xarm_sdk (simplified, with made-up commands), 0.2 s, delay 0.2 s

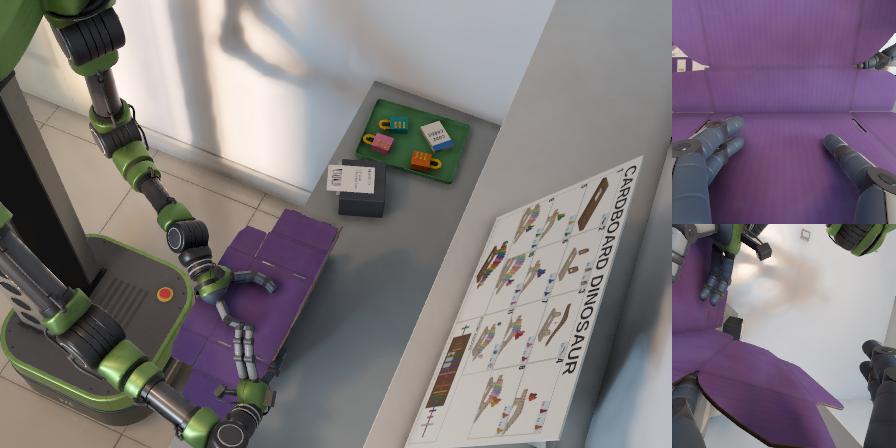R 644 -125 935, -26 94 22, -30 -29 91, 126, tips 0 -93 134, 12 87 139, -12 86 139. L 567 -6 797, 98 1 -21, -1 -100 -10, 87, tips 0 53 145, 12 -51 147, -12 -52 146. Base. Camera 998 -696 2471, -18 49 -85, 91 40 4
right.set_servo_cartesian([643.7, -124.7, 935.0, 76.4, 20.8, -169.3])
right.set_gripper_position(850)
right.move_thumb(0.0, -92.6, 134.3)
right.move_index(11.5, 86.6, 138.9)
right.move_middle(-11.5, 86.2, 138.8)
left.set_servo_cartesian([567.3, -6.2, 797.5, -155.2, -76.7, -25.0])
left.set_gripper_position(587)
left.move_thumb(0.0, 52.8, 145.3)
left.move_index(11.5, -51.2, 147.0)
left.move_middle(-11.5, -51.7, 146.4)
base.move(0.0, 0.0, 0.0)

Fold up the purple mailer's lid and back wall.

right.set_servo_cartesian([609.1, -124.9, 942.5, 74.9, 22.0, -169.9])
right.move_thumb(0.0, -94.6, 131.3)
right.move_index(11.5, 91.9, 134.7)
right.move_middle(-11.5, 93.2, 133.8)
left.set_servo_cartesian([566.2, -5.5, 789.4, -154.0, -75.5, -26.1])
left.set_gripper_position(582)
left.move_thumb(0.0, 53.1, 145.9)
left.move_index(11.5, -50.9, 147.0)
left.move_middle(-11.5, -49.0, 146.5)
base.move(-0.1, 0.0, 0.0)
